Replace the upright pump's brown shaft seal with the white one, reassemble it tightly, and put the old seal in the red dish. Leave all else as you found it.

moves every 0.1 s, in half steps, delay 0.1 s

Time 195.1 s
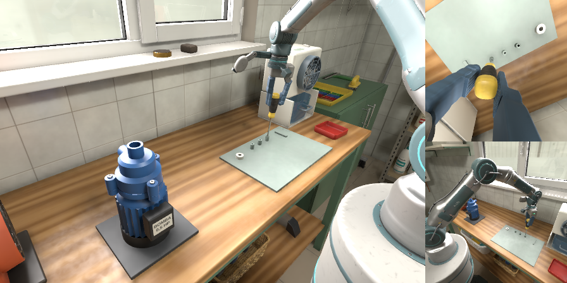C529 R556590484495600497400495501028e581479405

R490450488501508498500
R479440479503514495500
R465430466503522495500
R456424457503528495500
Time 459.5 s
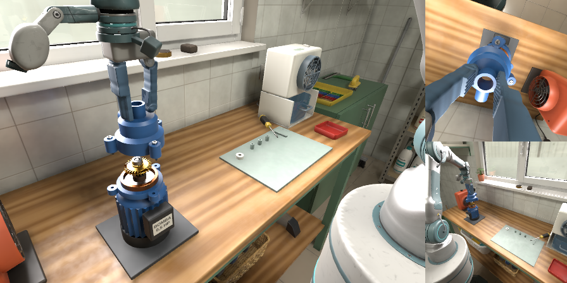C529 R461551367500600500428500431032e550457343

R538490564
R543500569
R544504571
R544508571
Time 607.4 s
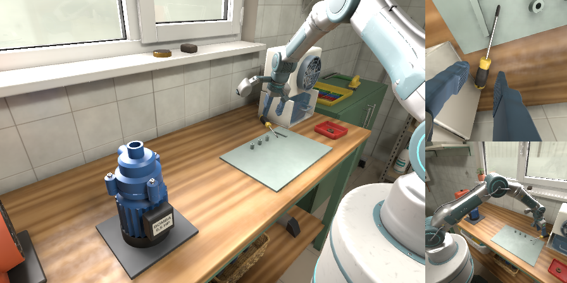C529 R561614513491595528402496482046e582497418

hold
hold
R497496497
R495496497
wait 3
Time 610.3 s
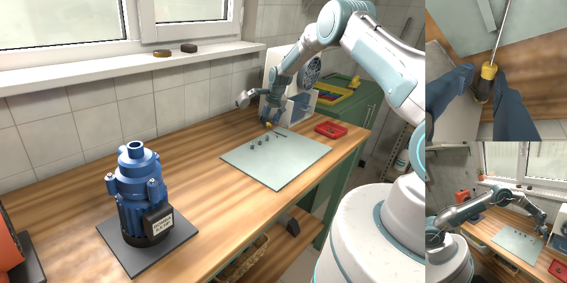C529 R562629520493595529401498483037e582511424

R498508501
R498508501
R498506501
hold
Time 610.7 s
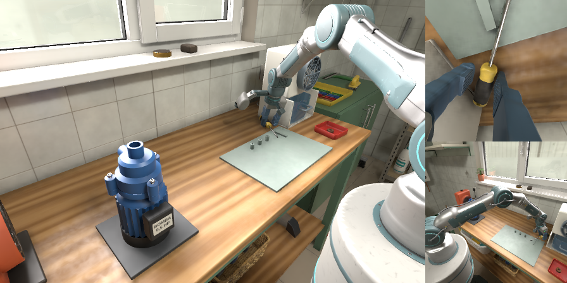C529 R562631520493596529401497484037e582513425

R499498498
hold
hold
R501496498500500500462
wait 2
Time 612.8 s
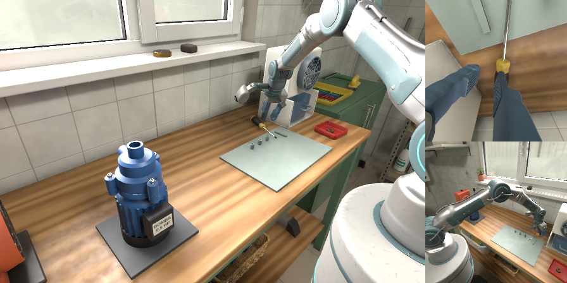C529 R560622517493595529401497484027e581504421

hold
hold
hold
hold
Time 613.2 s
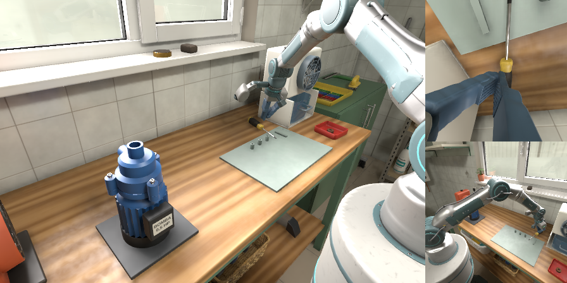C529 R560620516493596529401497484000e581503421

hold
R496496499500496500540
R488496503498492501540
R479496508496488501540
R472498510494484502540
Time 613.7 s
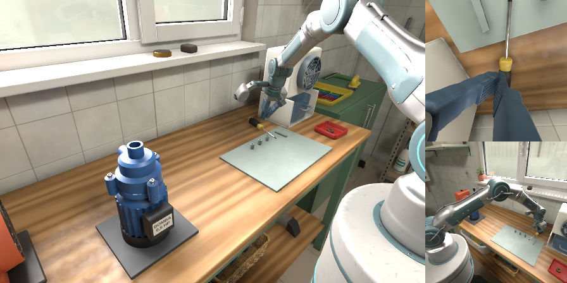C529 R559620517492596527402497480009e581505421

R467498514492480502524
R465496515492478502500
R467496516494478502500
R470496513494480502500
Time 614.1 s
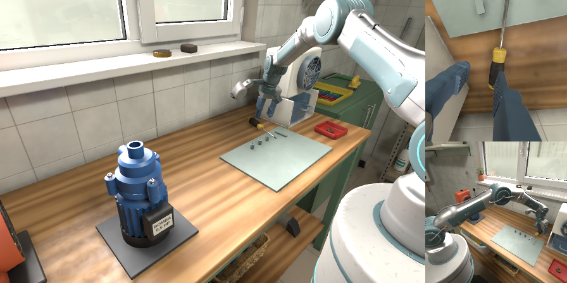C529 R553620520487597522405495468045e579511424

R478496509497484503500
R485496505499490502500
R492496500
hold
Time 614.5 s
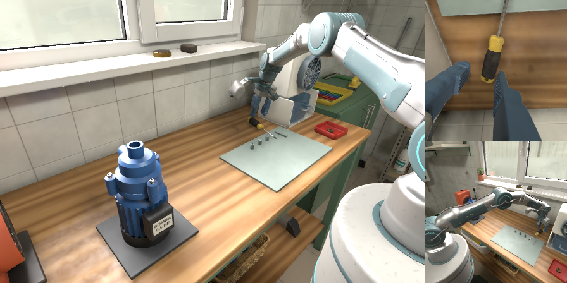C529 R548620522484597517410492458045e578518426

R499498498500500500500
hold
hold
hold
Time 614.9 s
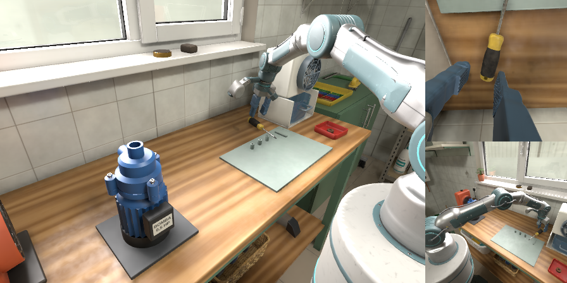C529 R547620523484597517410492457045e578519426

hold
R499500496
R497506497500498500500
R493516498500496500500
R492522500500496500500
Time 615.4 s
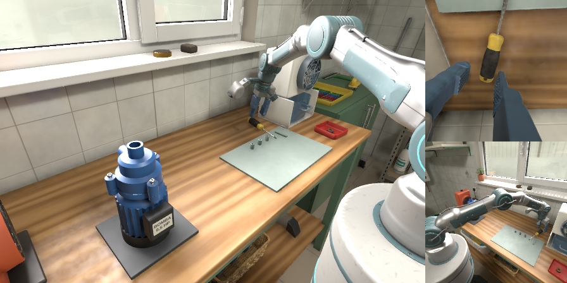C529 R547621523483597516410492456045e578519426

R492524500500496500500
R494524500
R496522499
R496522499
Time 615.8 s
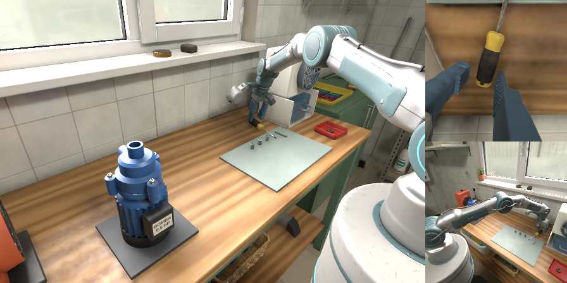C529 R546627523483597516411492454045e577525427

R496516501
R498512501
R499510498
R499506498
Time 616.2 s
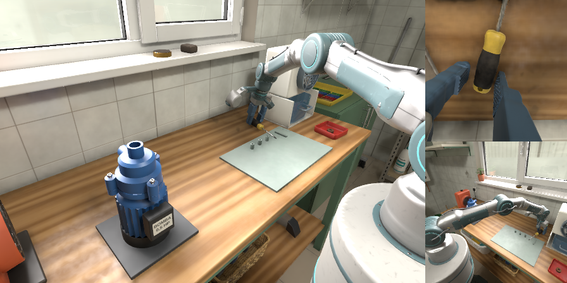C529 R545631524483597516411492454045e577530428

R499504498
R499502498
hold
hold
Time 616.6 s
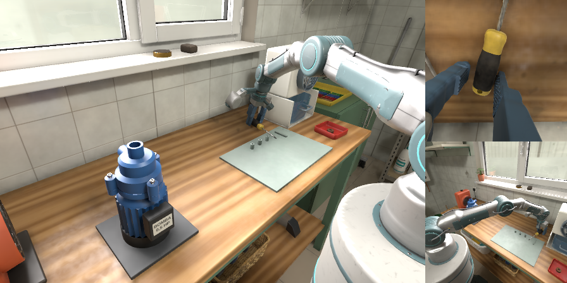C529 R545632524483597516411492455045e577531428

hold
hold
hold
R503498495
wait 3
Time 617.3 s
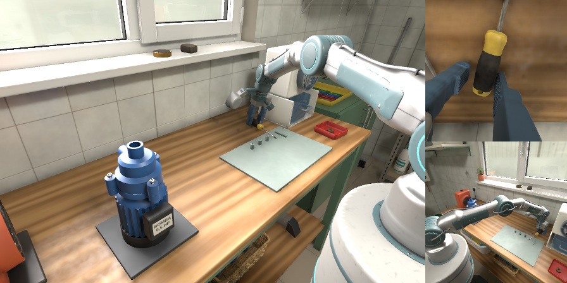C529 R545632524483597516411492455045e577531428

R499496496500500500460
R499496496500500500460
R501496496500500500460
R501498496500500500490
R501496496500500500490
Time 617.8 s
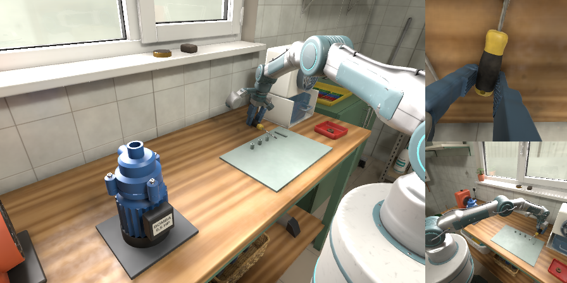C529 R545632524483597516411492455031e577531428

R501496496500500500490
hold
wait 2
R499496498
hold
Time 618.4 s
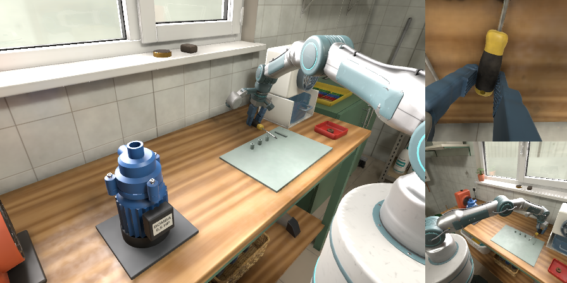C529 R545632524483597516411492455031e577531428

hold
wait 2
R501492496
R501486496
R501482496
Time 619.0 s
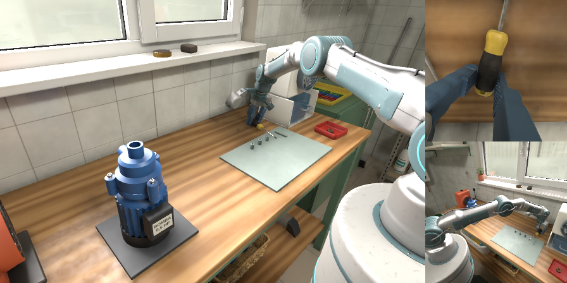C529 R545632524483597516411492455031e577531428

R501480496
R501478496
R499478496
R499484496
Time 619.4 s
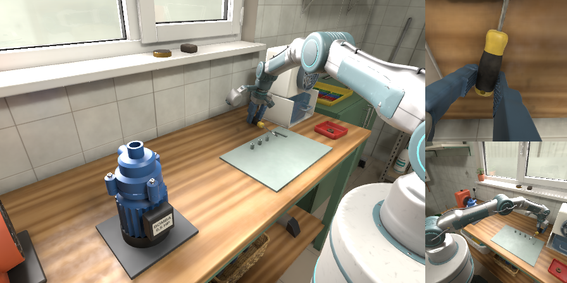C529 R545629524483597516411492455031e577529428

hold
hold
hold
R501494496
R501490496
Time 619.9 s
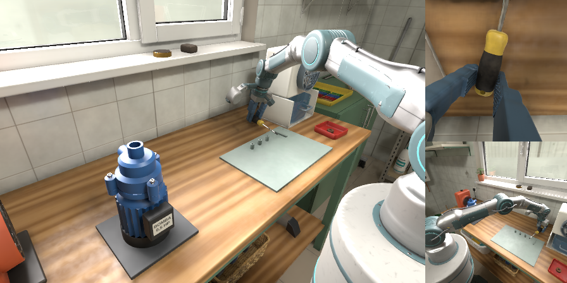C529 R545627524483597516411492455031e577528428

R501486496
R498482494
R498476492
R499472490500498500500
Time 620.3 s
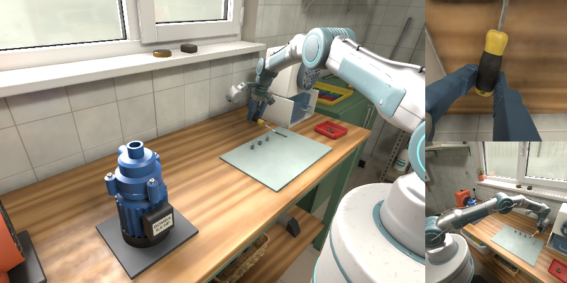C529 R545625524483597516411492455031e577526427

R504470484499494498500
R510470476499492498500
R515472464500486500500
R519476457500480500500
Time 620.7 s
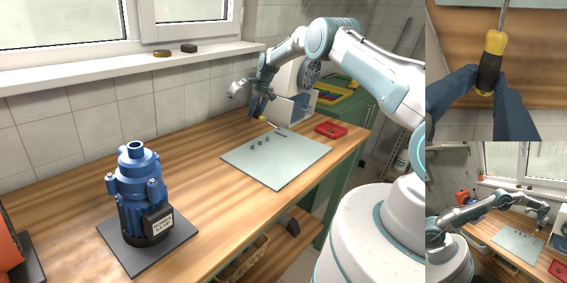C529 R545620522483597515413492451031e577519426

R524482447499472498500
R528486440498466499500
R531492435498462499500
R530494433498458499500
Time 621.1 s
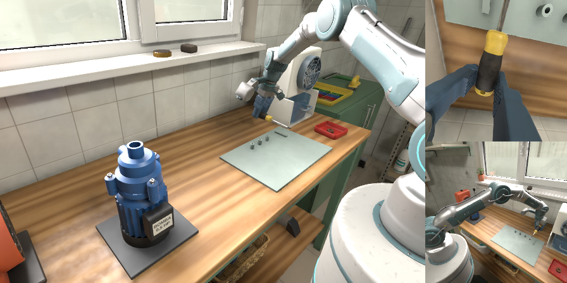C529 R551617510480597512426493433031e582503421

R530496431498454499500
R530496431498454499500
R530496431497454497500
R529498429499454496500
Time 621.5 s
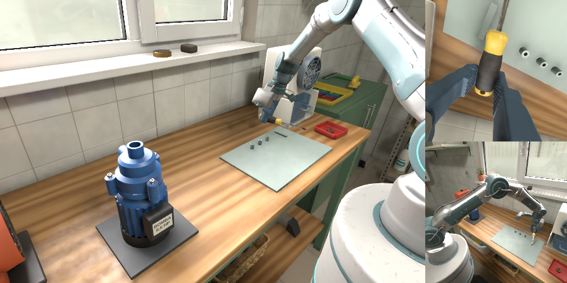C529 R556616498478597505448493415031e585496418

R529498429499452498500
R530498431498452499500
R530496431497452497500
R530498431497452497500
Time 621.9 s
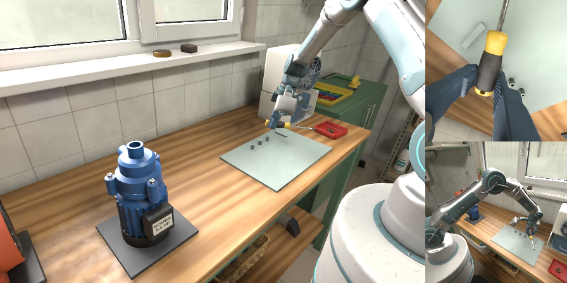C529 R563616484478598498480493402031e588489414

R530496431499454498500
R530498431499454498500
R530496431499454496500
R530498431497456497500
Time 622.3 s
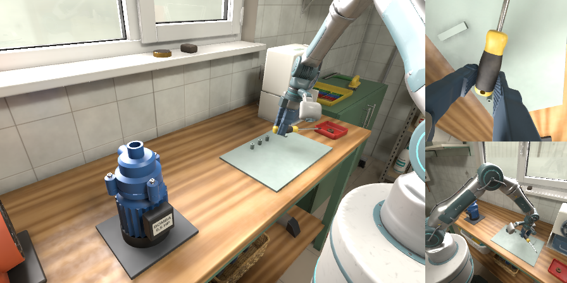C529 R570616468481598490518493402031e590482409

R530498433499458498500
R530498433499460498500
R529500435499464498500
R526504440499468496500
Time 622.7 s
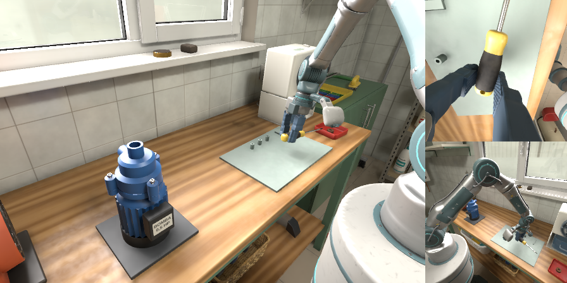C529 R576617454486598485546493412031e592477405

R522512448499472498500
R519516453499476498500
R516520462499484498500
R514522469499490498500
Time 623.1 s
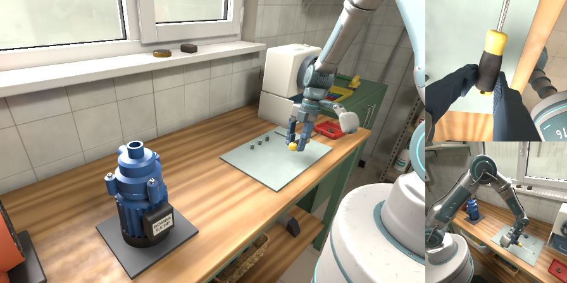C529 R580619445490598482561492421031e593476404

R510522478500494500500
R506518486500496500500
R503512491
R502506491
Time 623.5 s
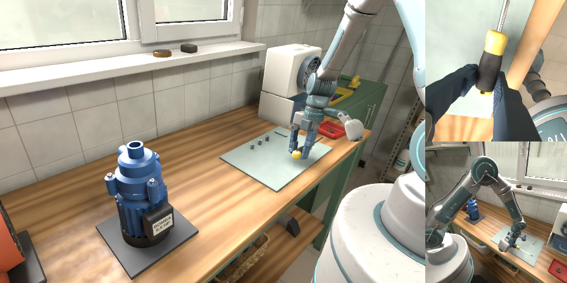C529 R582624441491598481565492425031e593477406

R500500494502500499500
hold
hold
hold
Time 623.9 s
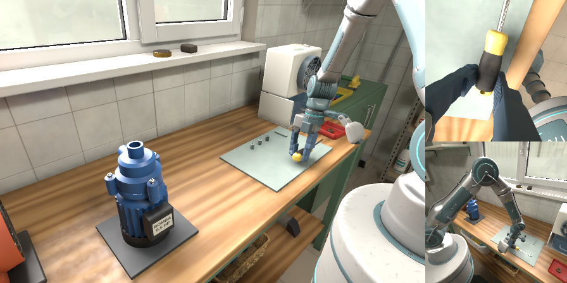C529 R583625440491598482566492425031e593478406

hold
R499498498
R498498501
hold
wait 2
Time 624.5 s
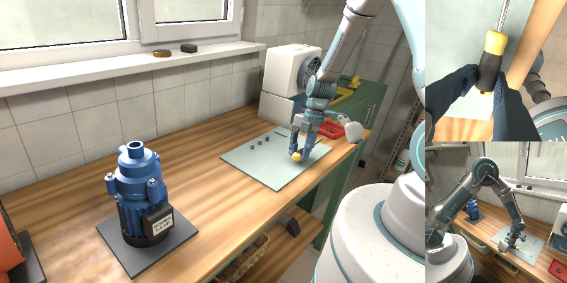C529 R583625440491598482566492425031e593478406

R501502498
R501504498
R499508496
R499510496
R499510496
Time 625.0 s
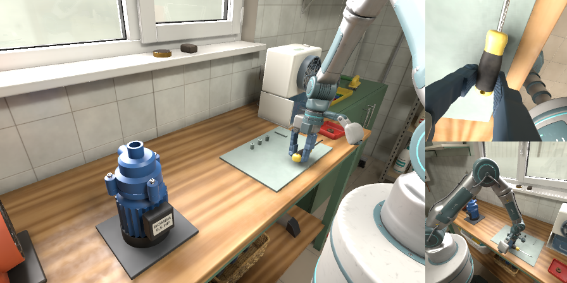C529 R583626440491598482566492425031e593479407

R499506498
R499504498
R499502498
hold
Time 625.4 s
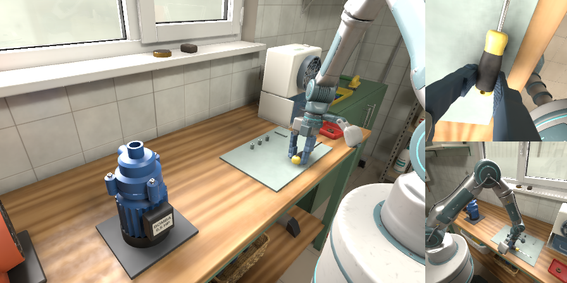C529 R583629440491598482566492425031e593480408

hold
R499498498
R499500498
hold
R501500498
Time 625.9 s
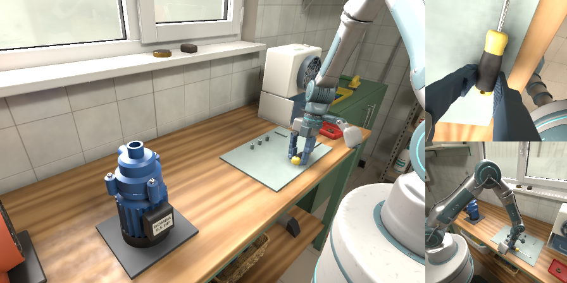C529 R583629440491598482566492425031e593481408

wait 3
R499498498
R499500498
hold
R499502498
hold
hold
R499498498
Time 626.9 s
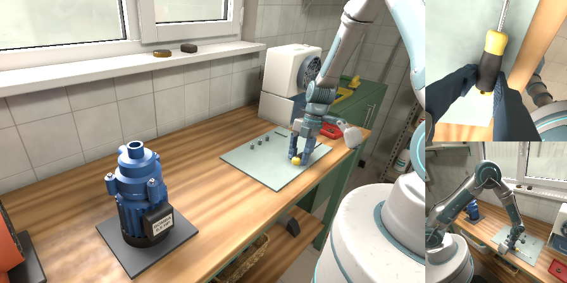C529 R583630440491598482566492425031e593481409

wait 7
R499498498500500500515
hold
hold
hold
hold
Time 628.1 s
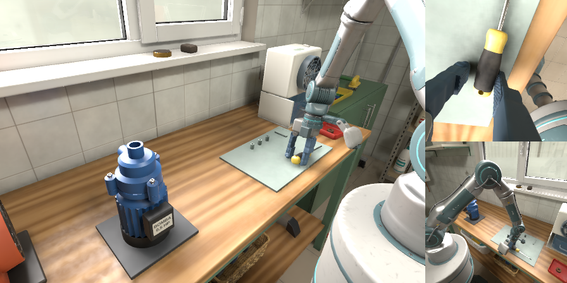C529 R583630440491598482566492425046e593481409

hold
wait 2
R499496496500500500510
R501496496502500499500
R501488496505498494500
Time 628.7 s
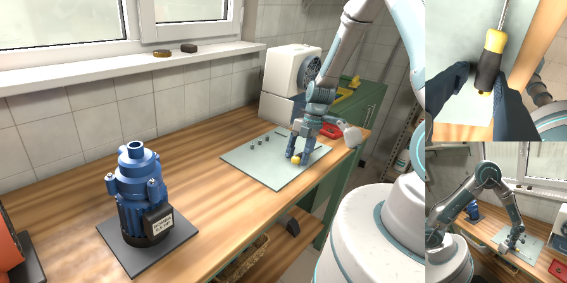C529 R583630440491598482566492425046e593481409

R501480496510498491500
R500470494518498482500
R502466491524498476500
R498468494528498473500
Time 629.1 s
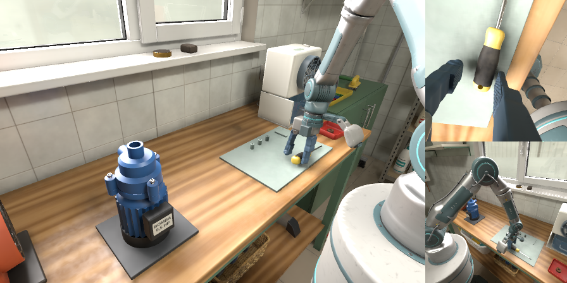C529 R583626439498599488566493425056e590476404

R497474497528498473500
R497478497528498473500
R497480497526498474500
R497482497526498474500
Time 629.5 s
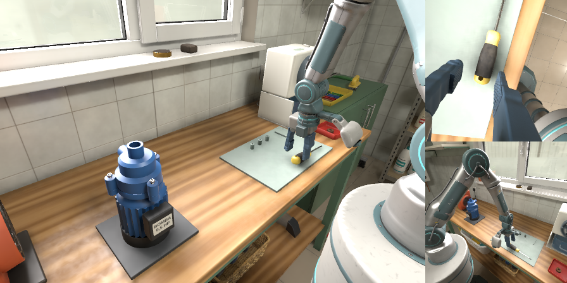C529 R583621438519598510566495425056e580469395

R497482497528498473500
R496482495533498470500
R494482495538496466500
R490488495541496463500
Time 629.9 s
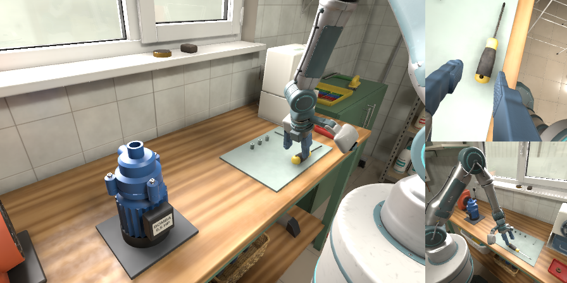C529 R583618438535590526566496425056e573469392

R489496493541498463500
R489504493538498466500
R493508492531498470500
R497508490522498477500
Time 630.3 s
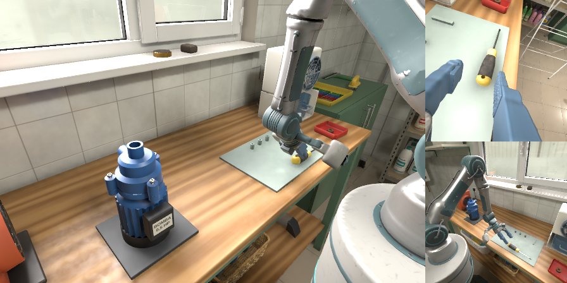C529 R580617437556565552568500427056e550483393

R500508492514498485500
hold
hold
hold
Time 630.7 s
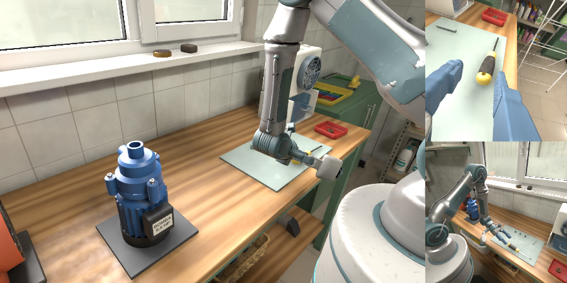C529 R580619435561554558569500427056e544488394

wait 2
R504498499
hold
R504498499
hold
